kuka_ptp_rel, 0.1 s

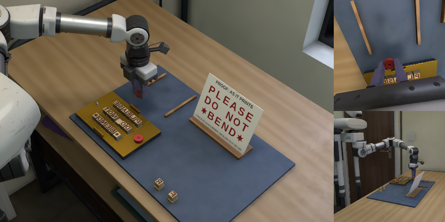R joints -56 103 99 105 79 78 -36, 732 33 67, 0 0 -100, -19 -98 0, 24. Torso joints 602. Base. Camera -46 -636 1036, 56 41 -72, 59 -81 0

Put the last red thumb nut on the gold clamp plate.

PTP_REL {A1 -1.77, A2 0.92, A3 0.39, A4 1.46, A5 -0.42, A6 -0.98, A7 -10.41}
GRIP(0.0)
